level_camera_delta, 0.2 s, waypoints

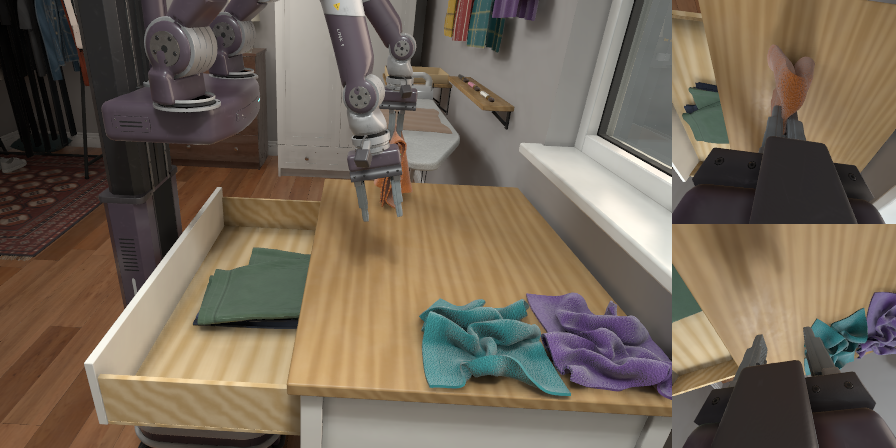R 101 365 826, 21 98 -6, 98 -21 -5, 54. L 170 323 1238, 0 100 0, 99 0 -13, 9. Base. Camera 680, 1 43 90, 100 -3 0

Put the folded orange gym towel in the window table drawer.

R500500500 L486511511500491498496
